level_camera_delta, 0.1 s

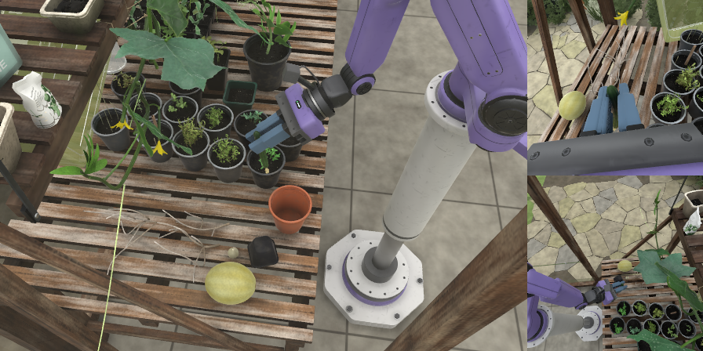R -17 672 517, -82 52 -24, -29 -1 96, 14. Camera 931, 0 84 55, 100 1 0

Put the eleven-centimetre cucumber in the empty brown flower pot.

R534522476502494493497
